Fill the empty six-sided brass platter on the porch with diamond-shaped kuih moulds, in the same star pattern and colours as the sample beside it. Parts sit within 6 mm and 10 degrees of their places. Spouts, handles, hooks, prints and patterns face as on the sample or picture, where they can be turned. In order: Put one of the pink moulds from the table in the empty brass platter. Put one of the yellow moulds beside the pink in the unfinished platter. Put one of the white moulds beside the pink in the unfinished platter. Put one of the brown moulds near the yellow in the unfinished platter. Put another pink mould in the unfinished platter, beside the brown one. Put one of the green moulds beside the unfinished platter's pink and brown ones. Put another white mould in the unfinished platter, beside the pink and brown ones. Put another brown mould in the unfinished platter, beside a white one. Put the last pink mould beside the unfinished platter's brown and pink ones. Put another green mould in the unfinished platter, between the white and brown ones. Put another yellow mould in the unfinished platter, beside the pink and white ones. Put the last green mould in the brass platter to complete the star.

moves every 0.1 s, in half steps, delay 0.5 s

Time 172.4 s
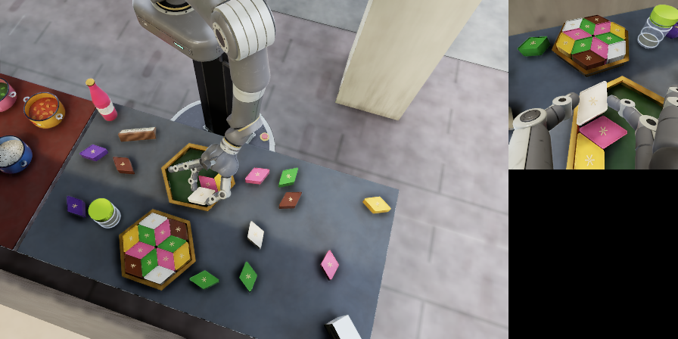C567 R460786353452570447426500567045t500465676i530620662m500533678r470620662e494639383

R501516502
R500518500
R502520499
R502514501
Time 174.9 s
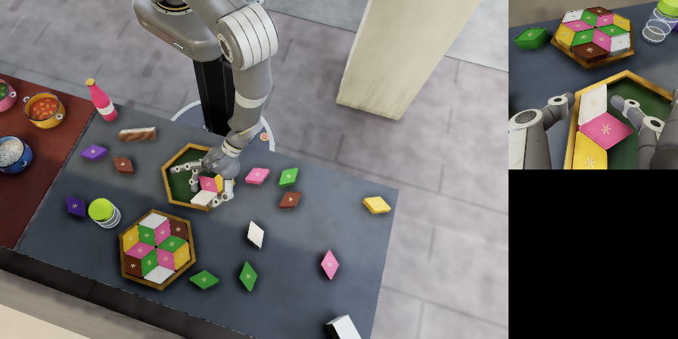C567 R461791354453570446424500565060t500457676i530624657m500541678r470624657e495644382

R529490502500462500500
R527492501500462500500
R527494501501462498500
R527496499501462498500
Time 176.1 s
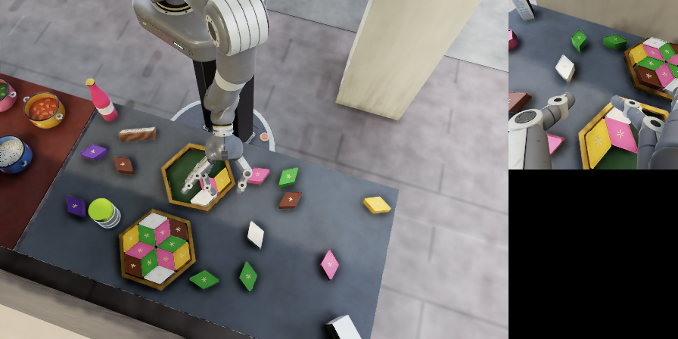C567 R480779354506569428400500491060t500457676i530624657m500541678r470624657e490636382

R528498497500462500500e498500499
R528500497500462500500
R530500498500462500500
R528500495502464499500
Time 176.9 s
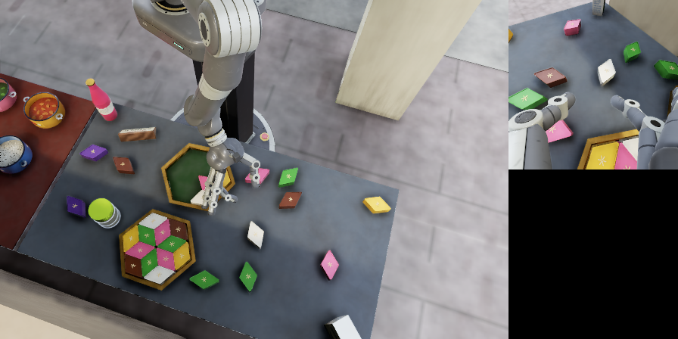C567 R493779353544569443421500438060t500457676i530624657m500541678r470624657e487636380

R530498496500464500500e511504505
R530500496500462500500e513508504
R532500497500462500500e513510504
R531500494500464500500e513508504
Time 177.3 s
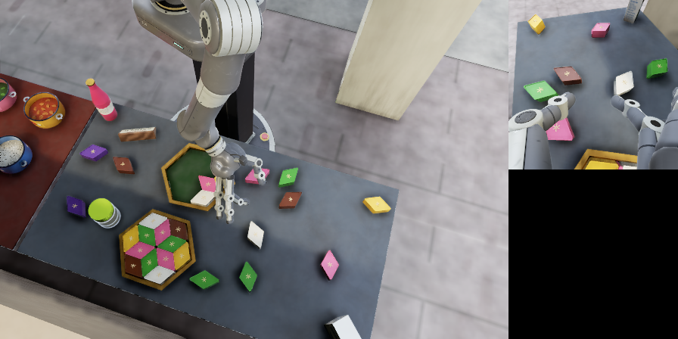C567 R500779353559569458442500419060t500457676i530624657m500541678r470624657e488636381

R530500496500464500500e515512504
R532500497500464500500e514516502
R533502495500464500500e514520502
R533504495500462500500e514522502
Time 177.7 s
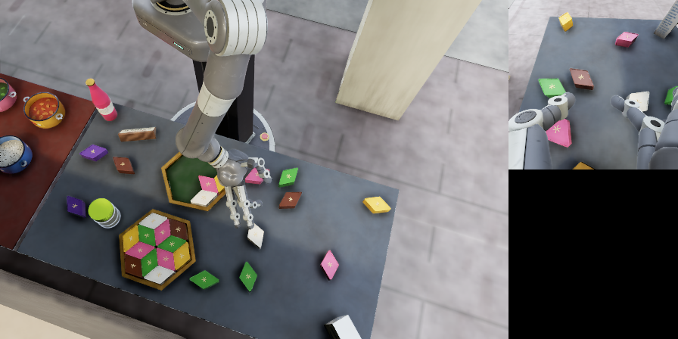C567 R507779352568569476467500406060t500457676i530624657m500541678r470624657e490638381

R532504497500462500500e516524502
R533504495500464500500
R533510495500464500500
R533512495500464500500
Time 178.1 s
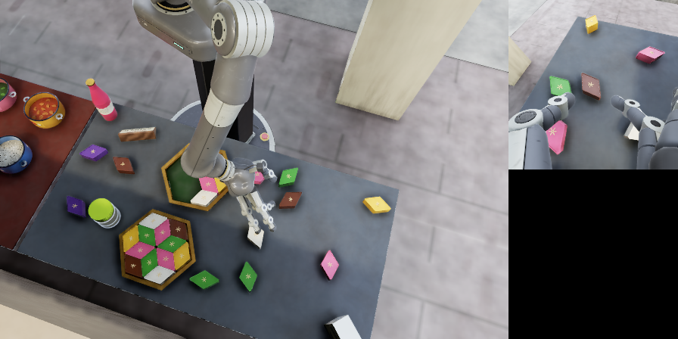C567 R514779352572569496495500400060t500457676i530624657m500541678r470624657e493641382

R530516496500468500500
R528520497500472500500
R519524499500480500500
R510522501500490500500
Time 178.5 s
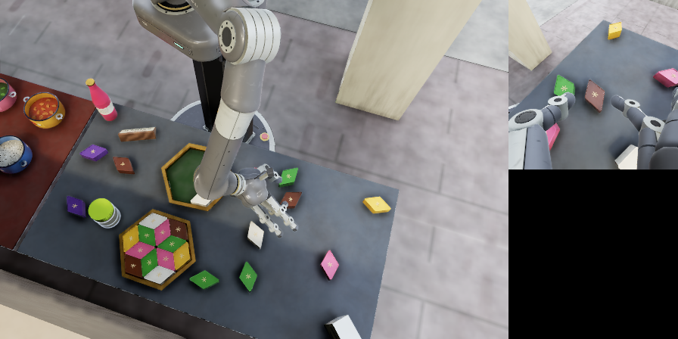C567 R521780351570570517523500403060t500457676i530624657m500541678r470624657e496646382

R504514501
R500504500498500499500
hold
hold
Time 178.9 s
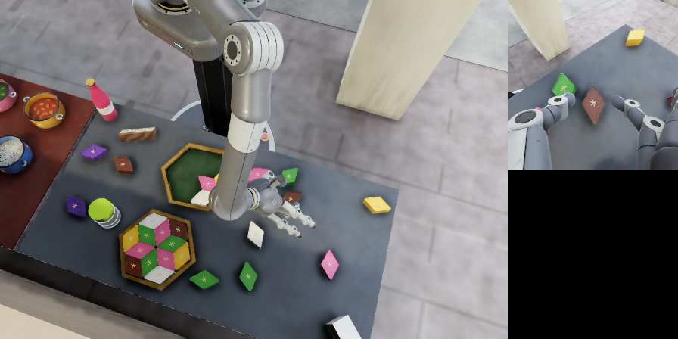C567 R528784351563570534547501412060t500457676i530624657m500541678r470624657e498654382

R500512500500498500500
R502524501e502528499
R502536501501498498500e499536498
R502538499e499540498
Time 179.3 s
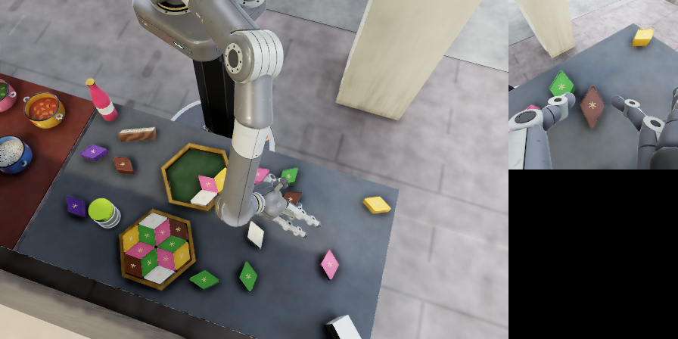C567 R529787351561570537551500414060t500457676i530624657m500541678r470624657e498658381

R500532500500498500500e499530498
R499520502
R500508500
hold
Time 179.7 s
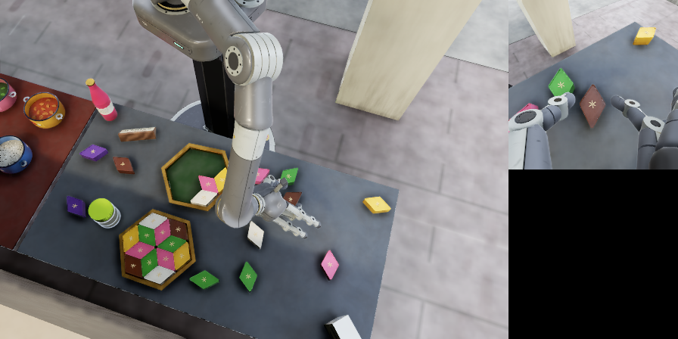C567 R529790351561570538552500415060t500457676i530624657m500541678r470624657e498661381

hold
Rt500504500m500496500
Rt500505500m500495500
Rt500505500m500495500
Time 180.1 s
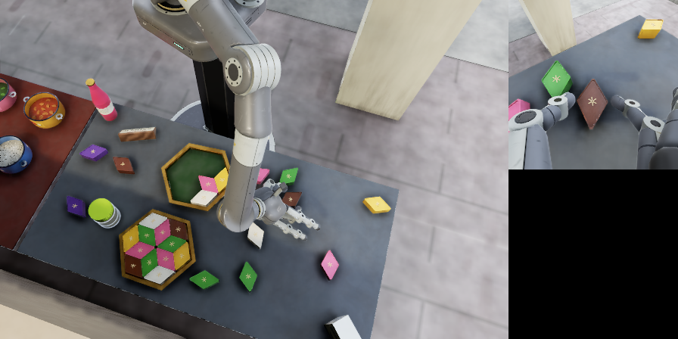C567 R530796351561569539554500416060t500457676i530624657m500541678r470624657e498668380

Rt500505500m500495500
Rt500505500m500495500
Rt500502499i500500501m500497499r500500501
R500498500i500496503m500496499r500496503
R500486500i500494505m500497499r500494505
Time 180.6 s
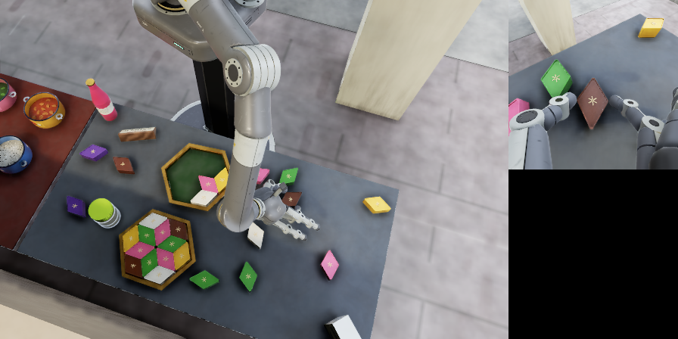C567 R530797351561569539554500416054t500460676i530624657m500537678r470624657e498668380

R497468503500502500500i500496503r500496503
R487442509498508499500t500502500i500501499r500501499
R473426515500514500500
R457432527500524500500e501416513
R444450536500532500500
